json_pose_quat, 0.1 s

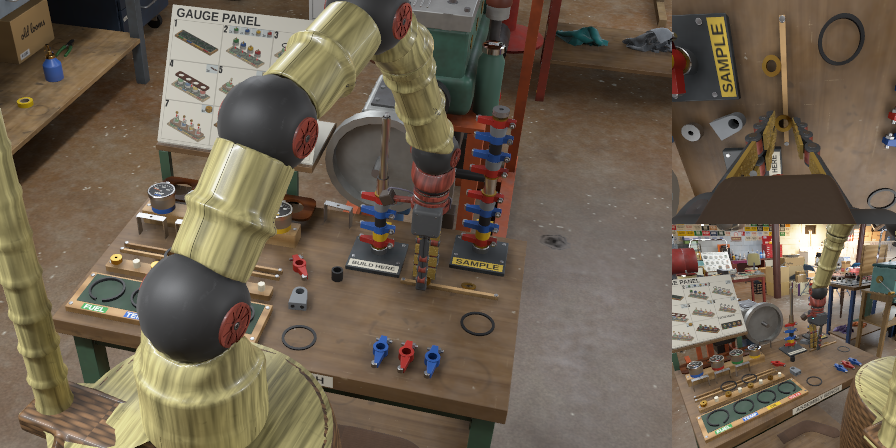R 645 -110 806, 0 0 -100, -99 -15 0, 26. Camera -550 -412 1806, 75 31 -59, 39 -92 2
{"arm": {"position": [0.645, -0.110, 0.806], "rotation": [0.001, 0.758, -0.652, 0.001], "gripper": 0.026}}

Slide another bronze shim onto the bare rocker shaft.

{"arm": {"position": [0.645, -0.110, 0.815], "rotation": [0.000, 0.758, -0.652, 0.001], "gripper": 0.017}}
